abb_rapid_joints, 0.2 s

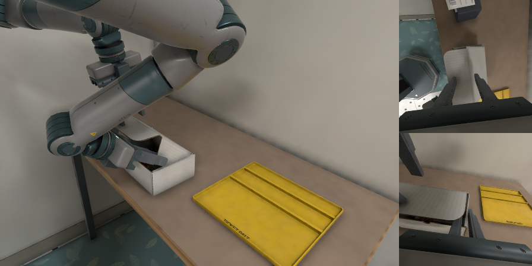R joints 76 15 -139 121 -164 106 151, 530 -171 106, 78 -29 -56, -34 -94 0, 16. L joints 74 12 -90 103 62 -86 -19, 560 -58 198, 19 -7 -98, 92 -34 21, 56. Torso joints 844. Base. Camera 33 -536 502, 80 40 -46, 46 -89 4
T_ROB_R: MoveAbsJ [75.6,14.9,-138.7,120.9,-163.9,106.5,150.8], vmax, fine, tool0;
T_ROB_R: g_MoveTo 15.8;
T_ROB_L: MoveAbsJ [74.0,12.1,-90.5,102.6,62.5,-85.8,-19.0], vmax, fine, tool0;
T_ROB_L: g_MoveTo 55.8;
Set_torso [843.8];
Set_base [0.0,0.0,0.0];

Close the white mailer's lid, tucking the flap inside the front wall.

T_ROB_R: MoveAbsJ [75.6,14.6,-138.4,122.5,-163.5,107.9,150.7], vmax, fine, tool0;
T_ROB_L: MoveAbsJ [73.9,12.1,-90.5,102.6,62.3,-85.8,-18.9], vmax, fine, tool0;
Set_base [0.0,0.2,0.0];
